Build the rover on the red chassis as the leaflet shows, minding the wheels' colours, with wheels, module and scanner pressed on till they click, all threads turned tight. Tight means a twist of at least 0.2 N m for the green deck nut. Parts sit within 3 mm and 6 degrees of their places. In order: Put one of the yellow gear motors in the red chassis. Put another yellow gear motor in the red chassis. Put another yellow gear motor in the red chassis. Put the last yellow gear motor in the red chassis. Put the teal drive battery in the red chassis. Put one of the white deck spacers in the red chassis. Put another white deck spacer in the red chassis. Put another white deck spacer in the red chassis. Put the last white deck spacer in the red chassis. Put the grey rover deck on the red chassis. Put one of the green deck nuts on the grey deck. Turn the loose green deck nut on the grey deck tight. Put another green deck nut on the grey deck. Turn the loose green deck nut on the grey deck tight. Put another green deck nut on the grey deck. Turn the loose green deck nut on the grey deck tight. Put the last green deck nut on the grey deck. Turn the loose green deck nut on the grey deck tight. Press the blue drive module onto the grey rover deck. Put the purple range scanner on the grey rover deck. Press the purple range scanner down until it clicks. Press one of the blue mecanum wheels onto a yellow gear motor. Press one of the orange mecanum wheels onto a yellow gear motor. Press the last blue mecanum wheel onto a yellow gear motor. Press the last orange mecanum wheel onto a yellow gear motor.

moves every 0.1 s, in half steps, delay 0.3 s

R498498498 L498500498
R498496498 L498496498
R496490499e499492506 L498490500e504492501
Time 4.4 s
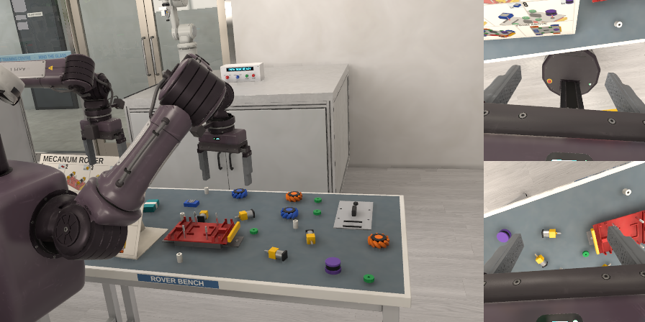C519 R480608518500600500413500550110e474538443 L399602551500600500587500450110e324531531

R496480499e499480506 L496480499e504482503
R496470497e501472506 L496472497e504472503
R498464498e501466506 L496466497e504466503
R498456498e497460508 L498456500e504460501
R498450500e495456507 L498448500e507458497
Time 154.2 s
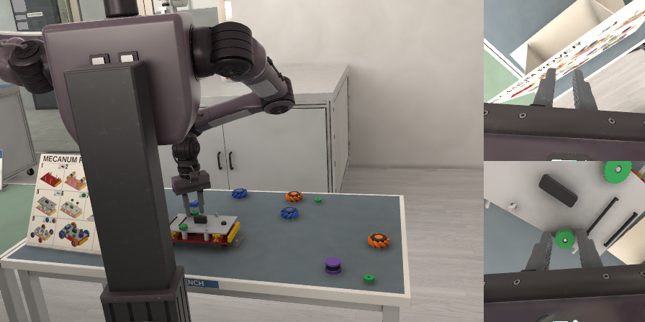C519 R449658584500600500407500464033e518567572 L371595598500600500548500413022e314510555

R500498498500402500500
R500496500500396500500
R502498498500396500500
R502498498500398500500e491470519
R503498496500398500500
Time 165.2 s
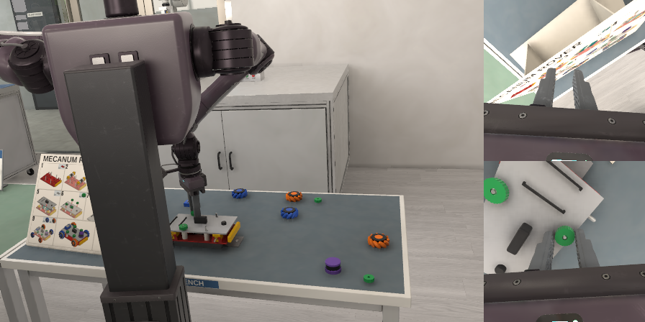C519 R449658584500600500459500591025e505540587 L371595598500600500548500413022e314510555

R503502496498566500500
R501502496500594500500
R501504496500602500500
R502504498500604502500
R502506498500604502500
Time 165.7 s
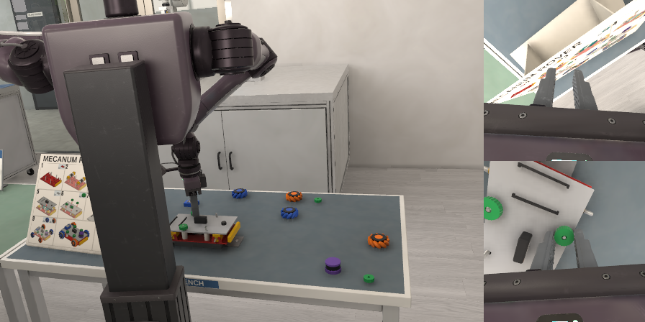C519 R449658584500600500491500600024e507542586 L371594598500600500548500413022e314510555

R502506500500604500500
R502506500500604500500
R502506500500604500500
R504506501500604500500
R504506501500604500500e511528483
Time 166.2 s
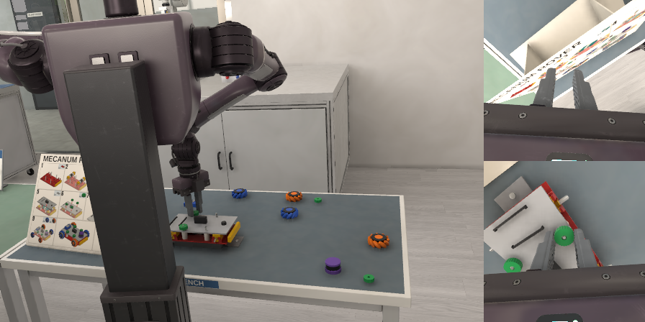C519 R449658583500600500578500562024e513552582 L371594598500600500548500413022e314510555

R504506501500604500500
R506506501500604500500
R506506501500604500500
R508506501500604500500
R508506501502606500500
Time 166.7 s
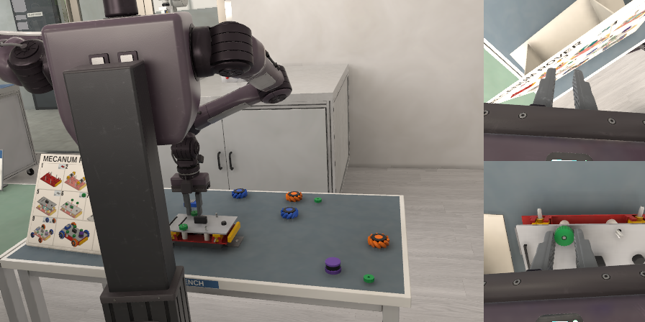C519 R448658583500600500595500469024e517560577 L371595598500600500549500413022e314510556

R508506501502606498500e504522484
R508506499500604498500e501506496
R508506499500604498500e500504498
R508506499500604498500e500500500
R509506497500604498500e500502498
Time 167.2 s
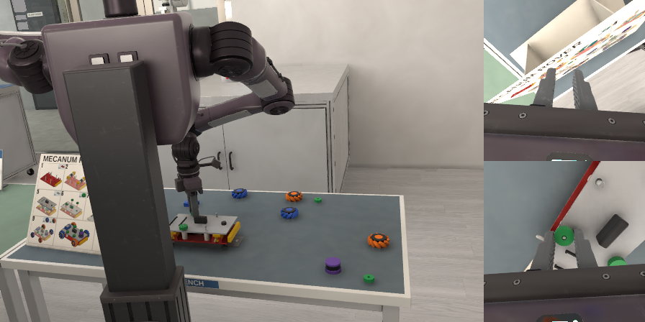C519 R448658584500600500525500403024e518568572 L371595598500600500549500413022e314510556

R509504497500604498500e500500500
R509504495500604498500e500502500
R509504495500604500500e499496504
R509504495498580500500e497498504
R507504495498538498500
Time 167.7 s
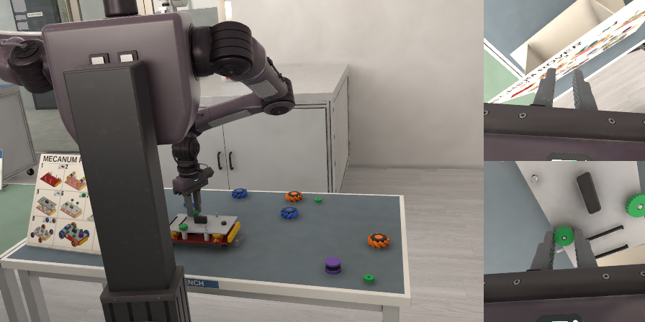C519 R448658584500600500433500426024e519568572 L371595598500600500548500413022e314510556

hold
hold
hold
R507504495500500500510
R507504495500500498508
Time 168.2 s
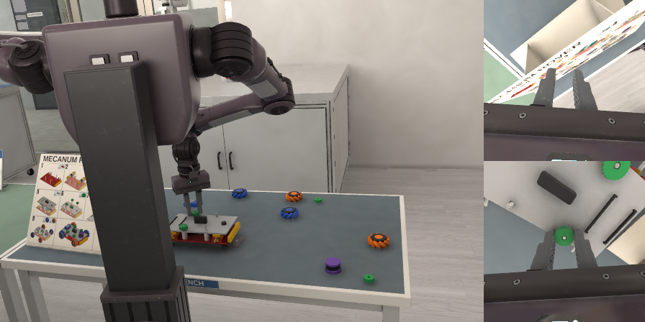C519 R448658584500600500407500464024e519568572 L371594598500600500548500413022e314510555

R507504495498498498500
hold
R502500498500500500500
hold
R500498498500476500500
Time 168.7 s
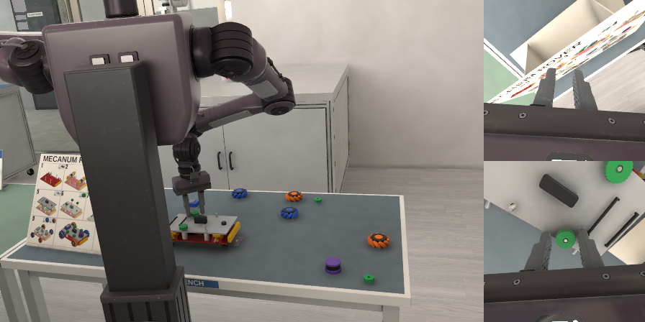C519 R449659584500600500407500464034e519568572 L371594598500600500548500413022e314510555

R500498498500434500500
R500496498500406500500
R503496496500398500500e493472519
R502496498500398500500
R502496498500398500500
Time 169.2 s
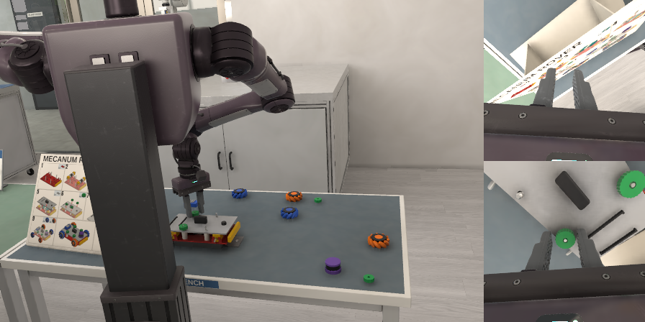C519 R449659584500600500424500435032e518566573 L371594598500600500548500413022e314510555

R500498498500398502500e491466521
R502498498500396500500
R502498498500396500500
R500498498500398500500
R502498498500398500500
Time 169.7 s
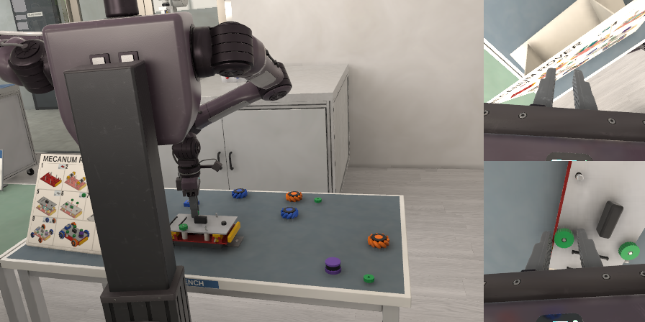C519 R449658584500600500512500401032e516558578 L371594598500600500548500413022e314510555

R503500496500398500500e483466518
R501500496500398502500
R500498498500398502500
R502498498500398500500
R502498498500398500500e474466514
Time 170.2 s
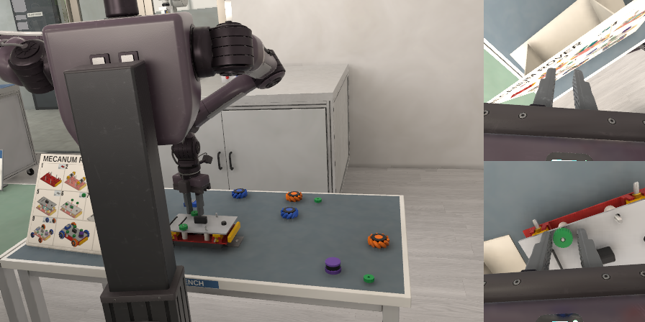C519 R449658584500600500590500456032e512550583 L371595598500600500548500413022e314510555

R502498498500398500500
R502500498500396500500e487484506
R500500498500396502500e500500500
R502500498500398502500e500498500
R502498498500398500500e498496502
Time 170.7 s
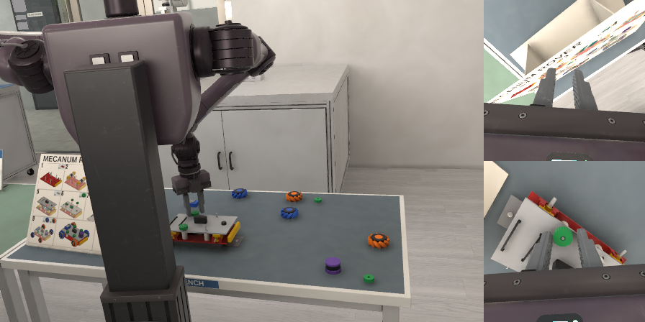C519 R449658584501600500586500551032e506541587 L371594598500600500548500413022e314510555

R502498498500396500500e502506498
R500498498500398500500e502500500
R502500498500398500500e498496502
R502500498500422500500
R500498498500464500500
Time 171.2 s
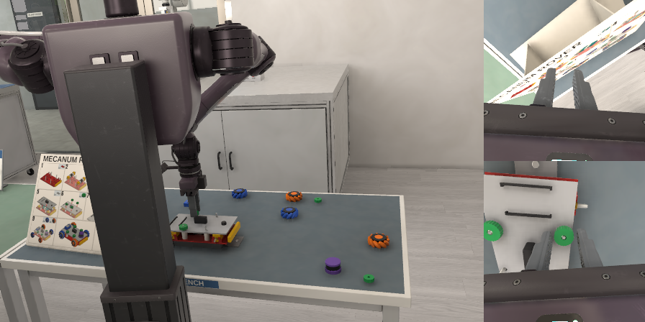C519 R449658584500600500504500600032e506541587 L371594598500600500548500413022e314510555

R501498496
hold
hold
R502500498500500502468
hold
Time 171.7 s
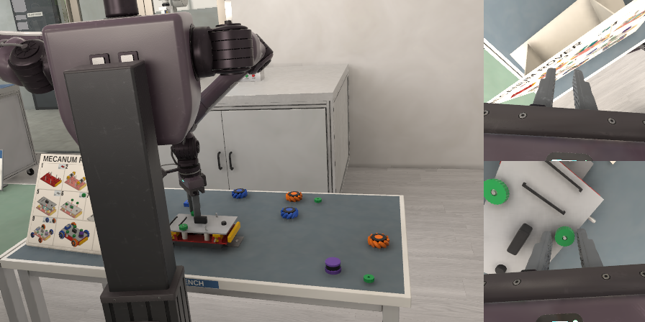C519 R449658584500600500459501591032e505539587 L371595598500600500549500413022e314510555

R502498498
hold
hold
hold
hold
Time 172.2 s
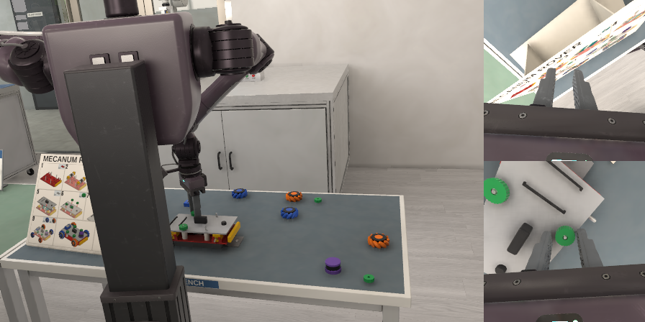C519 R449658584500600499459500591028e505539587 L371594598500600500548500413022e314510555

hold
R501500496500524500500
R501500496500566500500
R500502498500594500500
R500502498500602500500
R500504498500604500500
R500504500500606500500
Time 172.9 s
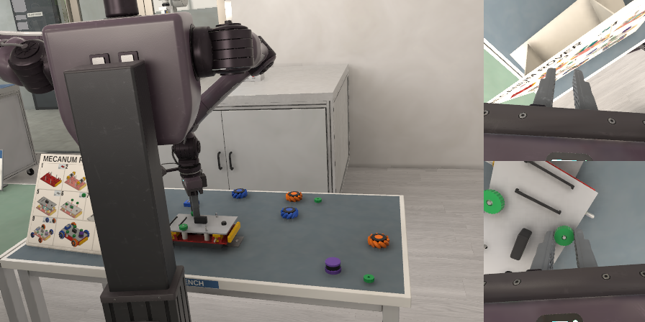C519 R449658584500600500481500598024e507542586 L371595598500600500548500413022e314510555

R502506500500604500500
R502506500500604500500
R502506500500604500500
R502506502500604500500
R504506503500606500500
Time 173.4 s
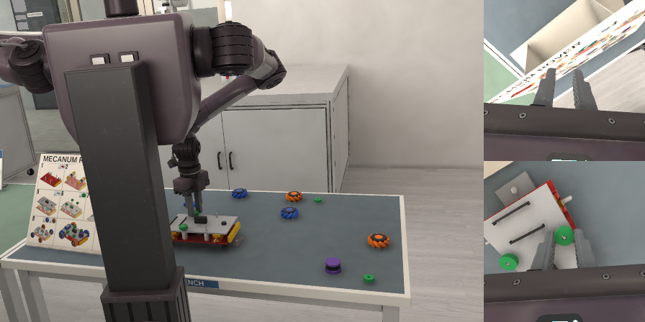C519 R449658583500600500572501570024e513551582 L371594598500600500548500413022e314510555

R504506503502606498500
R506506503502604498500e506526485
R506506503500604500500
R506506501500606500500
R508504501500606498500
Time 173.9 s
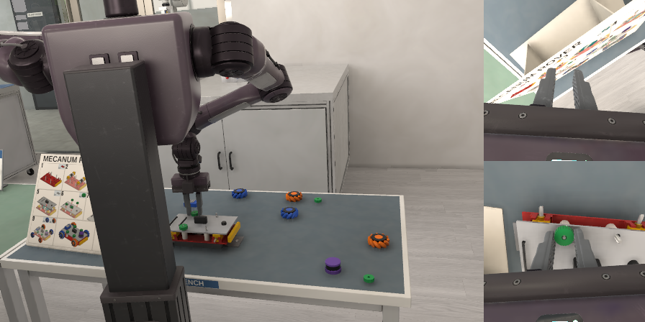C519 R448658583500600500598500478024e517561577 L371594598500600500549500413022e314510555

R508504501500604498500
R508504501500604498500e499508494
R508504499500604498500e498502500
R508504499500604498500e498500502
R509504497498604500500e498502498
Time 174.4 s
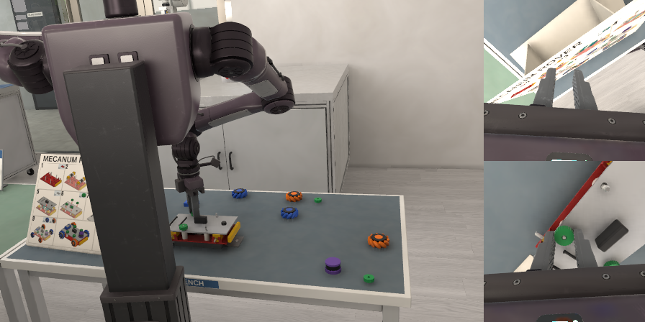C519 R448658583499600500535500406024e519568572 L371595598500600500549500413022e314510556

R509504497498604500500e498498502
R509504497498606500500e498504500
R509504495498606500500e498502500
R507504495498582500500e498498502
R507504495498542500500
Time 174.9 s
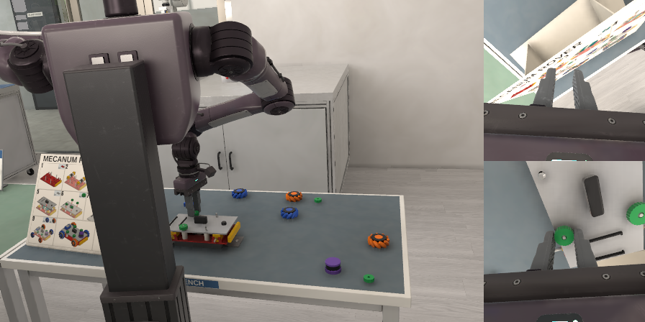C519 R448658584500600500441500419024e519568572 L371595598500600500548500413022e314510556

hold
hold
hold
R504504499500548498500
R505504497500584498500
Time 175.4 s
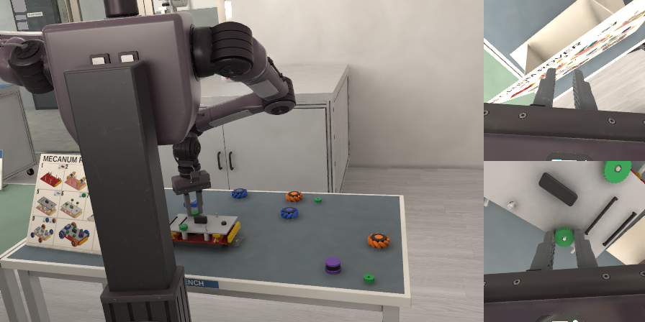C519 R449658584499600500407499463025e519568572 L371594598500600500548500413022e314510555

R504504499500562500500
hold
hold
hold
R504504499500504498510
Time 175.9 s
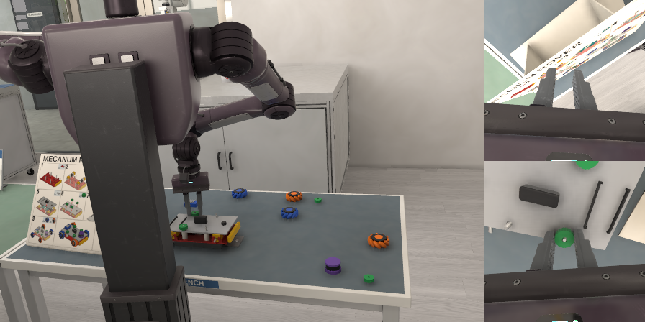C519 R449658583500600500400500500024e519571570 L371594598500600500548500413022e314510555

R504504499500504498508
hold
hold
hold
hold
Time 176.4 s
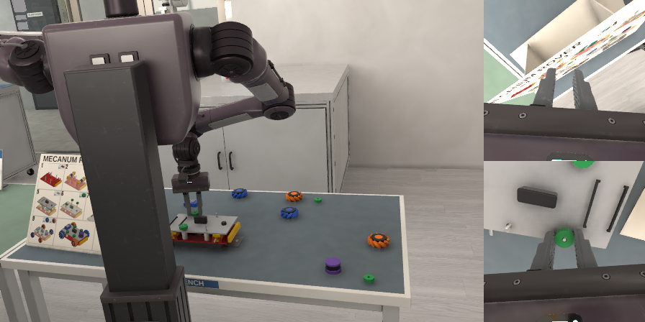C519 R449658583500600500400500502024e519571570 L371594598500600500548500413022e314510555

R506474501500498500500e506482511
R512432502500494500500e515458522
R535426509500478500500e532452515
R567460522500452500500e555458494
R589492529500436500500e566464480
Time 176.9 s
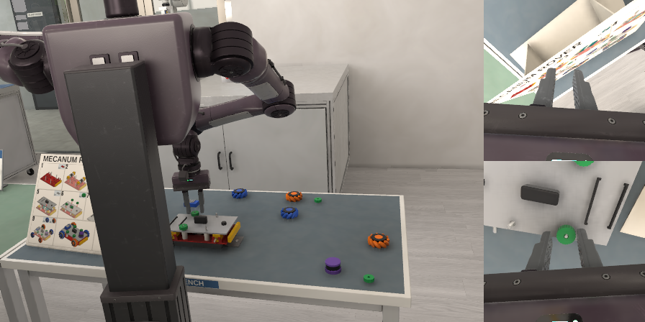C519 R450655584500600500400500501032e519570570 L371595598500600500548500413022e314510555

R596508533500432500500e565464473
R596512533500430500500
R594512534500430500500
R592512532500430500500
R592510534500430500500
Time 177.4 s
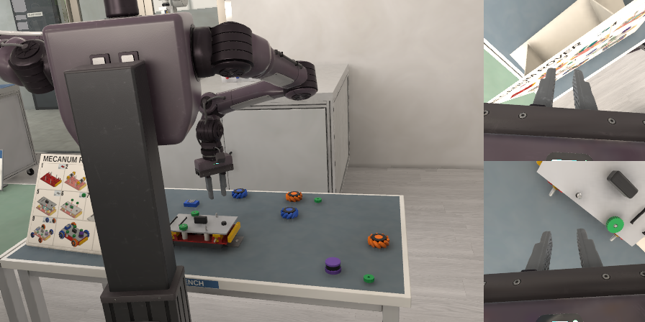C519 R470648591500600500412500452032e534558568 L372594598500600500548500413022e314510555

R592512532500430500500
R594512532502430500500
R594512532502430500500
R592510532500430500500e513476492
R592510532500430500500e509478497
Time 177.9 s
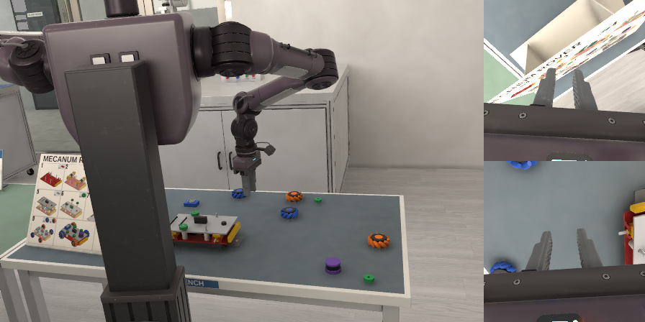C519 R496652601500600500461500408032e546550560 L371594598500600500548500413022e314510555

R592512534500430500500e504484501
R592512532500430498500
R592510534502430498500
R592510532502430500500
R590510532500430500500
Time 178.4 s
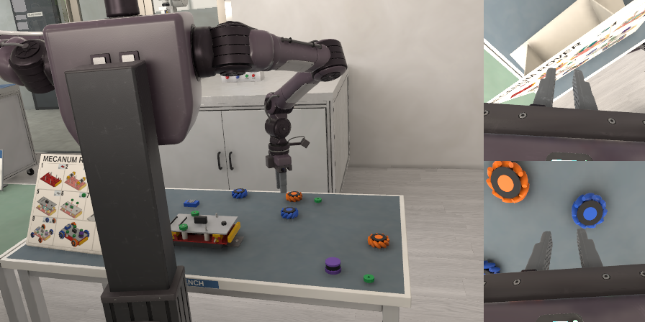C519 R522655611500600499527499404032e551544557 L371594598500600500548500413022e314510555

R584520531500434500500
R575538527502442500500
R552538518502460498500
R521516507500482498500
R502500498
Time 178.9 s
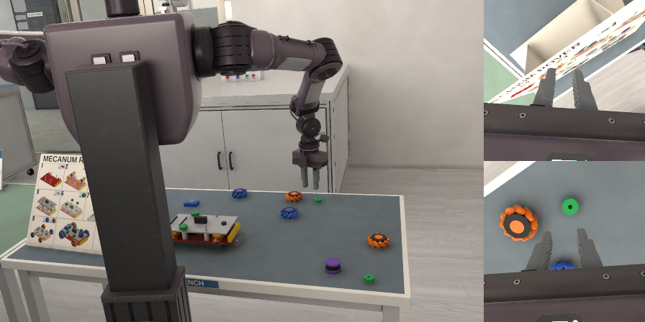C519 R547661620499600500579500439032e548544561 L372594598500600500548500413022e314510555

hold
hold
hold
hold
R496500499
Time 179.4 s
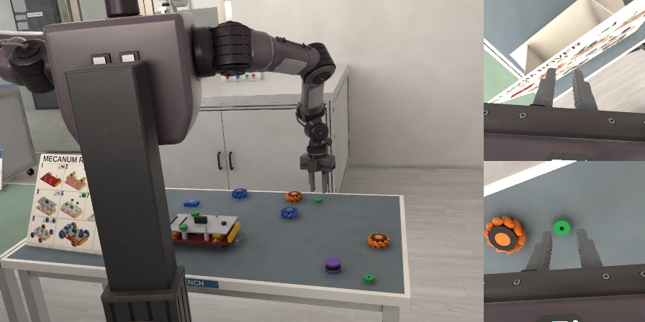C519 R552664622500600500587500450032e544547564 L372594598500600500548500413022e314510555

hold
R496498497
hold
hold
R500496498500500500514
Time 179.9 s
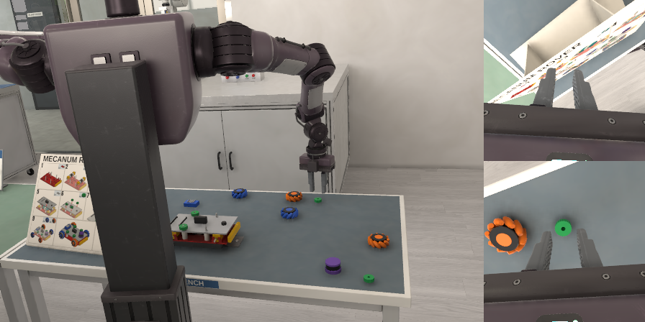C519 R551665622500600500587500450032e544547564 L372594598500600500548500413022e314510555

hold
R498498498
hold
hold
hold
R498500498
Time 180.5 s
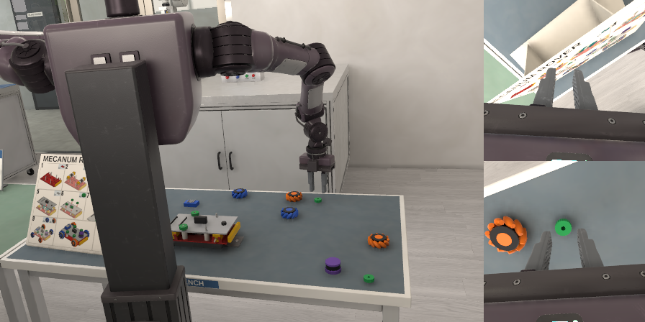C519 R551664622500600500586500450040e544547564 L372594598500600500548500413022e314510555

R498516498
R496536497502498500500
R499538496
R500530498
R500516498
hold
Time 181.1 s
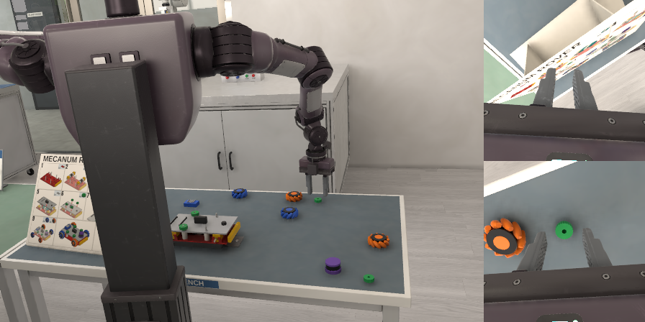C519 R551669622500600500587500450046e542550565 L372594598500600500548500413022e314510555

hold
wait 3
R501496496
hold
hold
hold
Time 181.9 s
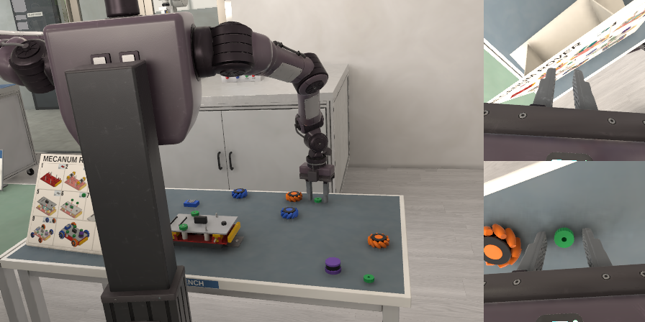C519 R551673622500600500587500451046e539553566 L372594598500600500548500413022e314510555

R498498498500500500460
R498498498500500500460
R498498498500500500460
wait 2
R501498496500500500467
hold
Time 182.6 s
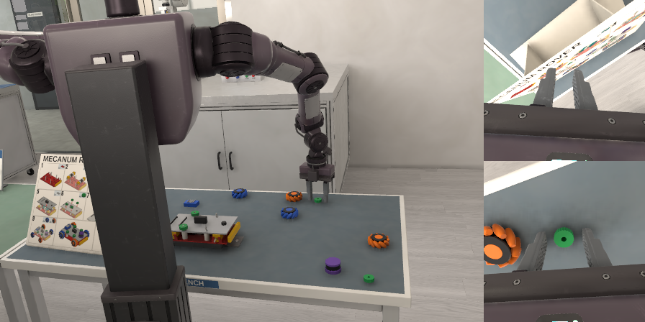C519 R551673622500600500587500451046e539553566 L372594598500600500548500413022e314510555

hold
R495478495
R485438490500498500500
R466422481500490500500e544436478
R437442464500482500500
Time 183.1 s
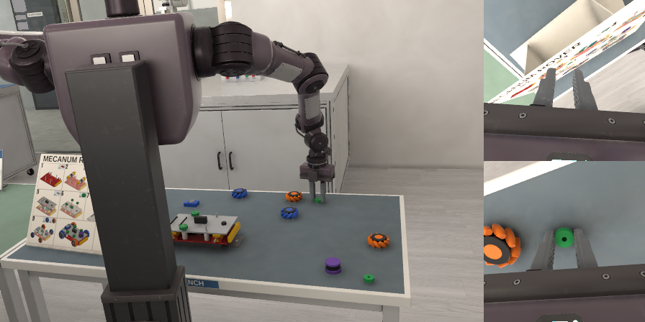C519 R551673622500600500587500451024e539553566 L372594598500600500548500413022e314510555

R414464453498478500500
R408474452500476500500
R406478452500474500500
R408480452500476500500
R408480452500476502500
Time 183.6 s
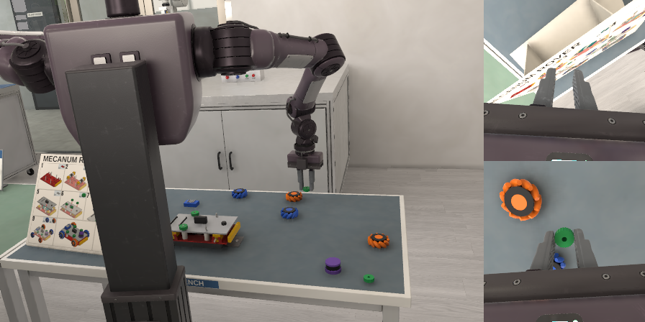C519 R538658616500600500592500461024e550540559 L372594598500600500548500413022e314510555

R408480452498476502500e489492517
R408480452498476500500
R408480452500474500500
R408478452500474500500
R408478452500476500500
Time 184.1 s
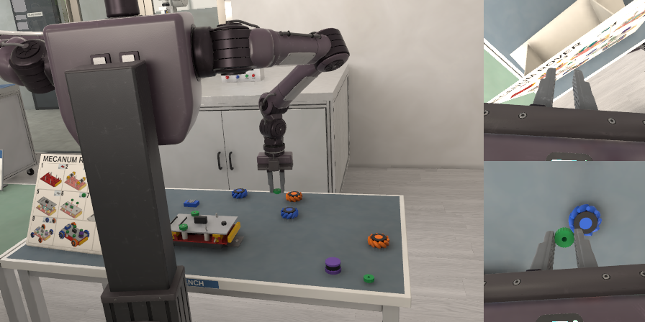C519 R513653602500600500599500484024e551537558 L372594598500600500548500413022e314510555

R410480450500476500500
R410480450500476500500e457504544
R408480452500476502500e446502549
R408482452500476502500
R425502460500480500500
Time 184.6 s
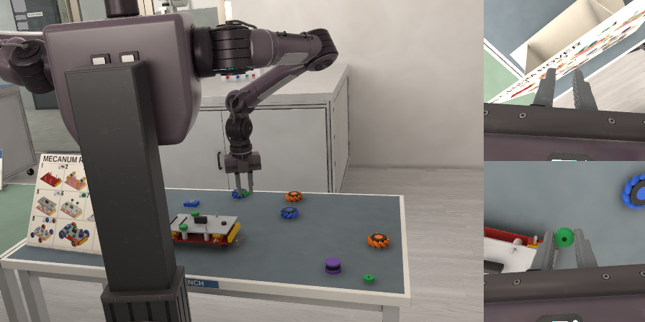C519 R487647589500600500600499509024e545538565 L371594598500600500548500413022e314510555

R459538476500488500500
R485548490
R499526496
R504506499500500500500
hold
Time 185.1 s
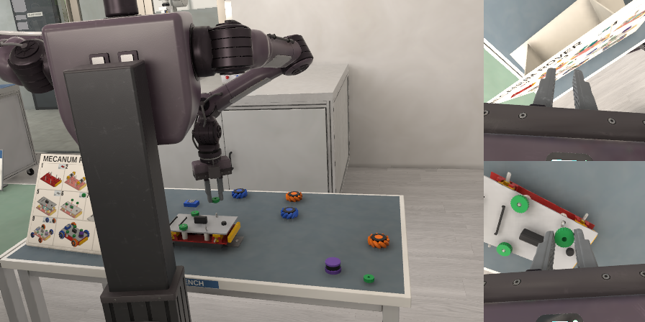C519 R466648579500600500596500528024e531543576 L371595598500600500548500413022e314510555

hold
hold
hold
R502500498
hold
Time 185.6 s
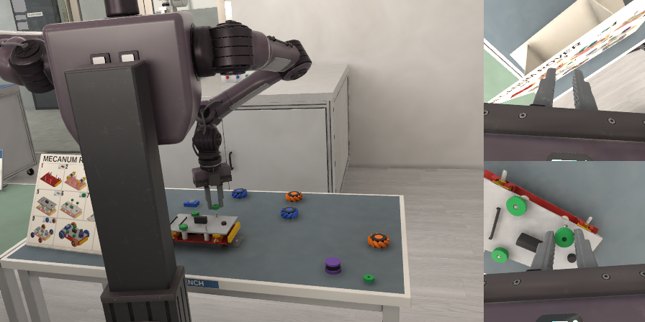C519 R466651578500600500596500528024e530545576 L371594598500600500548500413022e314510555

hold
hold
R503510496
R503518496500494500500
R502514498500462502500
R502508500500430502500
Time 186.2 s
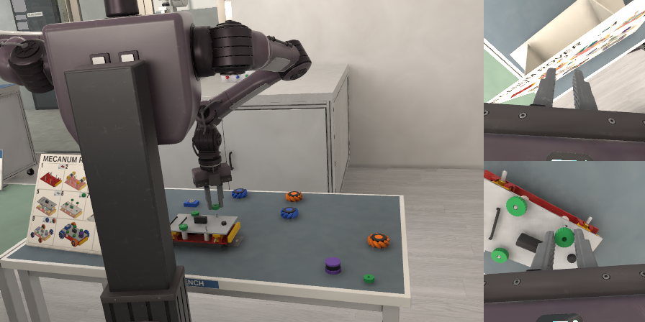C519 R466652579500600500596500528024e530545576 L371594598500600500548500413022e314510555

R500504500502418500500
R498500498502416500500e477474519
R501500496500416500500
R501500494498414500500e497496504
R503500496500414500500
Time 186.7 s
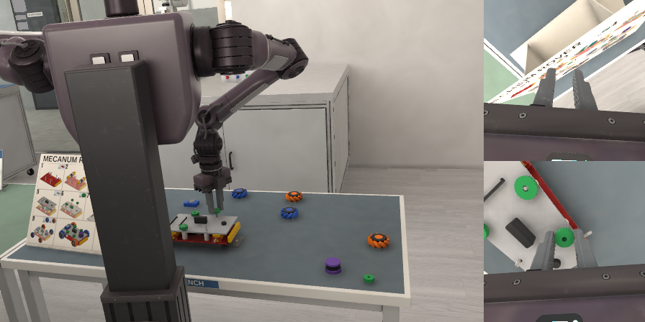C519 R466655578500600500569500572024e528544578 L371595598500600500548500413022e314510555

R505500497500416500500e507504497
R502502498500416500500
R502504498500420500500e500508498
R502502498500450500500
hold
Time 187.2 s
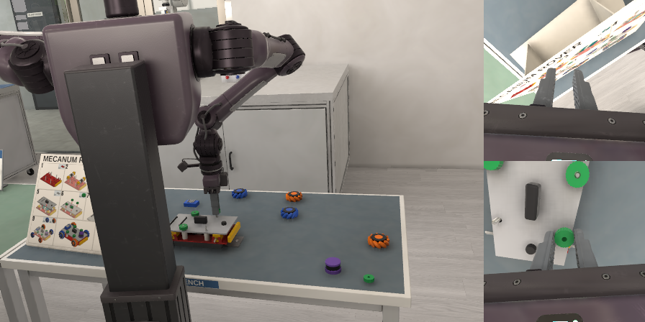C519 R466655578500600500494500600024e526541579 L371594598500600500548500413022e314510555

R500500498500498500500
hold
R502500498
R502506498
R502512498500508500500
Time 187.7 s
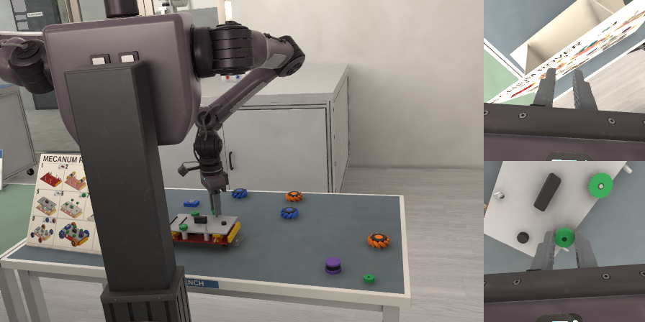C519 R466656578500600500464500593024e526542579 L371594598500600500548500413022e314510555

R501508496500544500500
R500502498500582500500
R500502498500598500500
R500504498502602500500
R500504498500604500500
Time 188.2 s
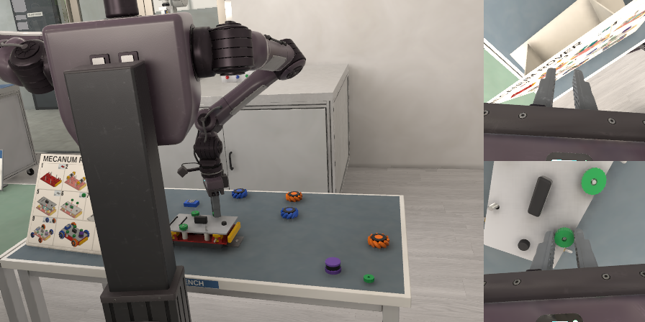C519 R466657578500600500487500599024e526544579 L371594598500600500548500413022e314510555

R502504498500602500500
R502504498502602500500
R502504498502602500500
R500504498500604500500
R500504498500604500500
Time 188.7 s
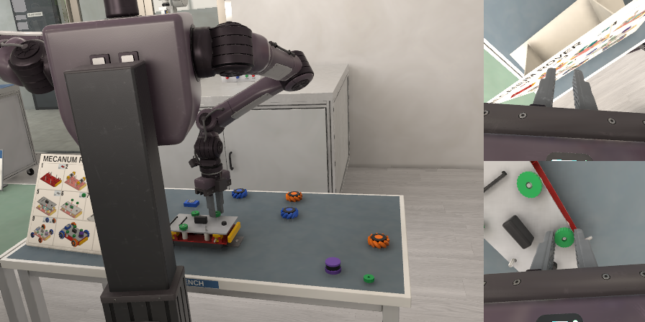C519 R466658578500600500574500567024e531552573 L371594598500600500548500413022e314510555

R500504498502602500500
R500504498500602500500e502520486
R500504498500604500500
R500504498500604500500
R500504498500602500500
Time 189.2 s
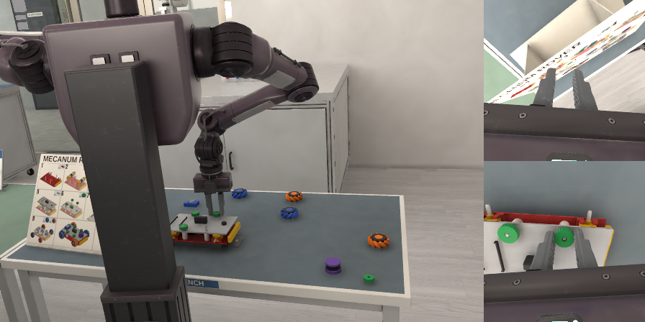C519 R466658578500600500597500476024e534559568 L371594598500600500548500413022e314510555

R500504498500602500500
R500504498500604500500e498518488
R500504498500604500500
R500504498500602500500
R500504498500602500500
